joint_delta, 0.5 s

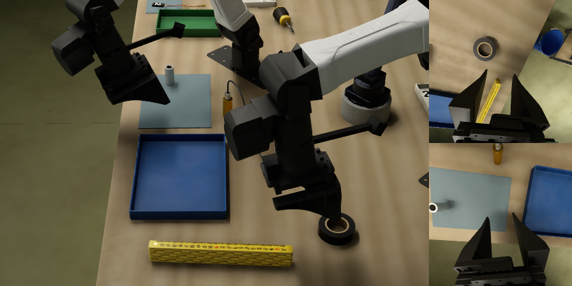R joints -3 25 92 80 76 17, 330 -259 71, -28 26 -93, 40 91 13, 47. L joints 23 26 77 85 96 -9, 354 204 110, -10 16 -98, 54 84 8, 52. Camera 1030 696 884, -52 -59 -62, -75 66 -1

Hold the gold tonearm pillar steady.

R482491625481419611491 L631482534506540439489
